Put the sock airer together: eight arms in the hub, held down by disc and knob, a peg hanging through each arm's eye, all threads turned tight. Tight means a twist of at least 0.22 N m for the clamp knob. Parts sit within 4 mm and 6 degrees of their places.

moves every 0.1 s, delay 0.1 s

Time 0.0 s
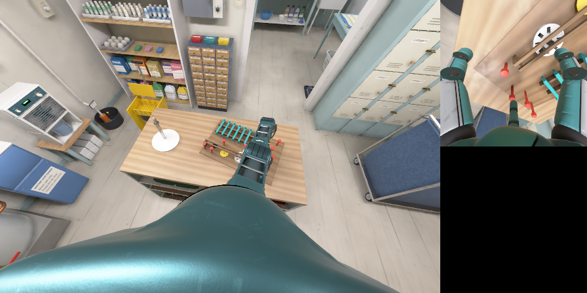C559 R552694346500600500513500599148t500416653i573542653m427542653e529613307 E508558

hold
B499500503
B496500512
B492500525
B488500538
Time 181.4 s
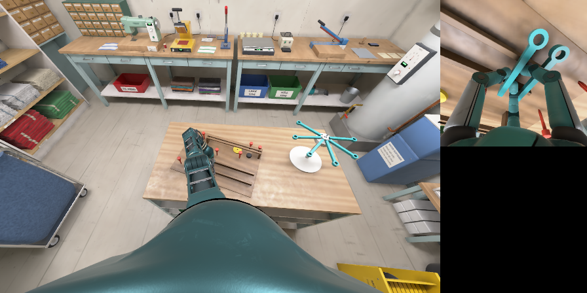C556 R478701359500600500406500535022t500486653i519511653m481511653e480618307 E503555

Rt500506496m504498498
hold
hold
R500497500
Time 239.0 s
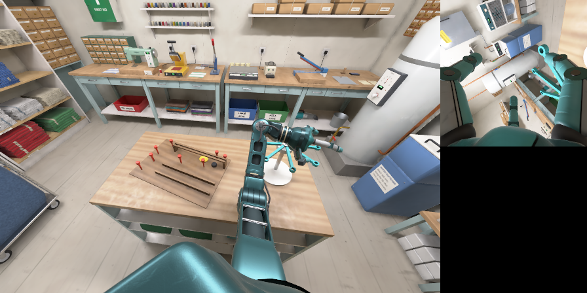C545 R595601352589544509465556575120t500431653i559534653m441534653e525618304 E555544

R501500500 B440497557
B445497553
B455498543
R503501500 B467499531
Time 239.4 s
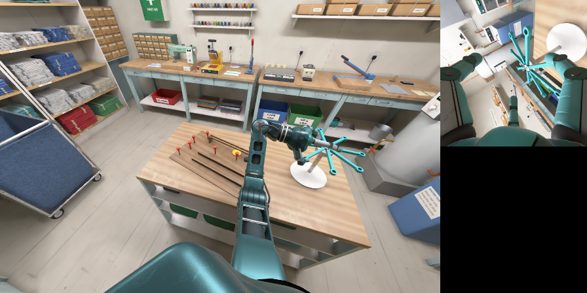C544 R595601352589544509465556575120t500431653i559534653m441534653e526618304 E555544

R505502500 B481499517
B494499508
R506503501 B505500510
B513500522
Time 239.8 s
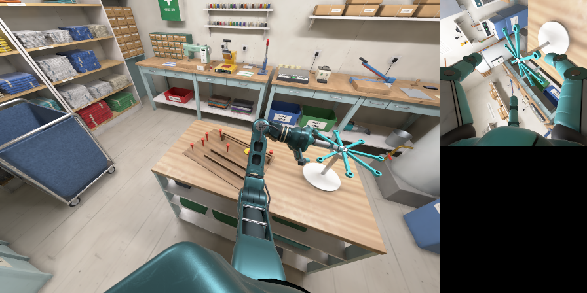C544 R595601352589544509465556575120t500431653i559534653m441534653e525618304 E555544

R500501502 B519500538
B524501550
B529501562
B533502569
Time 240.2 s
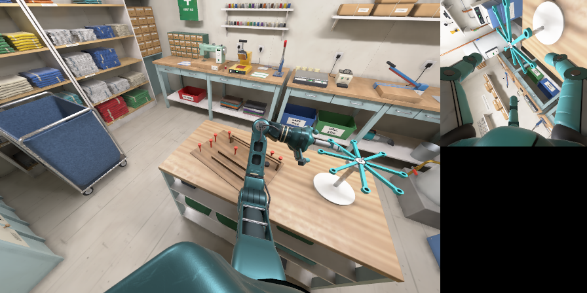C545 R595601352589544509465556575120t500431653i559534653m441534653e525618304 E555544

R500501501 B536502574
B538502577
R499500501 B539502578
B537502576
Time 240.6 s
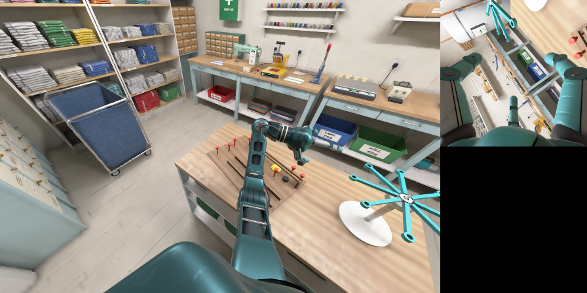C545 R595601352589544509465556575120t500431653i559534653m441534653e525618302 E555544

B534502572
B530502564
R500499499 B525502553
B519501540
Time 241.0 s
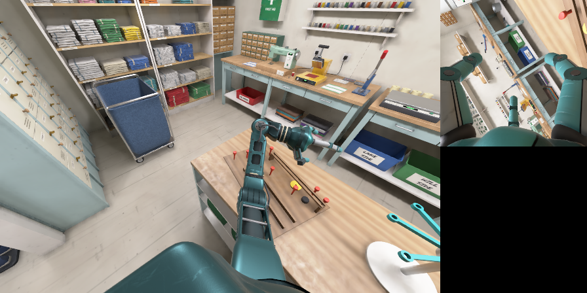C545 R595601352589544509465556575120t500431653i559534653m441534653e524618304 E555544

B513501525
R500499498 B507500511
R501499497
hold
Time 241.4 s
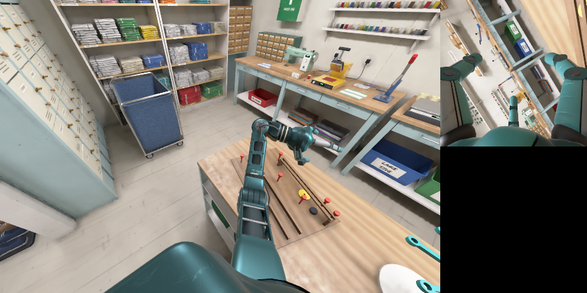C545 R595601352589544509465556575120t500431653i559534653m441534653e524618304 E555544

hold
hold
hold
R500502500
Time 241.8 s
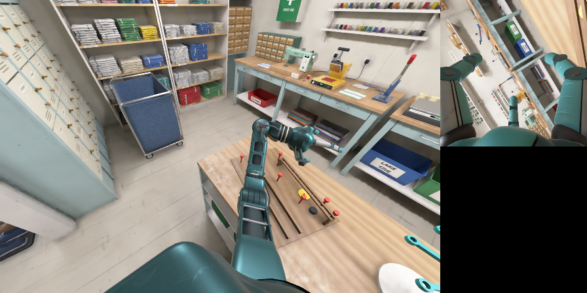C545 R595601352589544509465556575120t500431653i559534653m441534653e525618304 E555544

R500506500e500506500
R500514500e500515500
R500521500e500521500
R500526500e500524498
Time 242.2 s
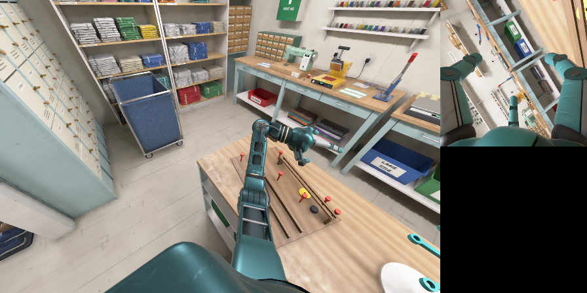C545 R595602352589544509465556575120t500431653i559534653m441534653e525618304 E555544

R500525500e500523499
R500523500e500522499
R500520500e500521500
R500520500e500521500
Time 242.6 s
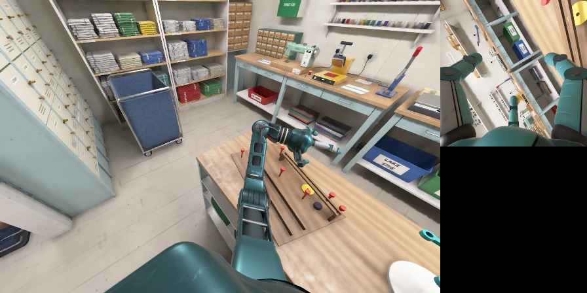C545 R595603352589544509465556575120t500431653i559534653m441534653e524618303 E555544

R500516500e500519502
R500509500e500513502
hold
hold
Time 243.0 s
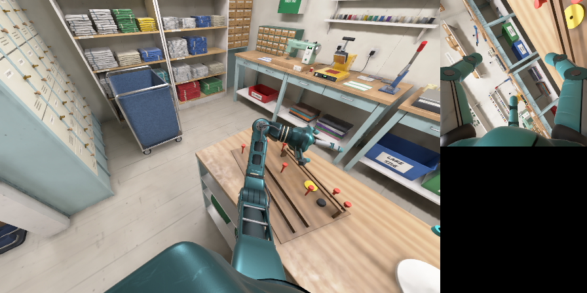C545 R595601352589544509465556575120t500431653i559534653m441534653e525618304 E555544

hold
hold
hold
E490500
E466501
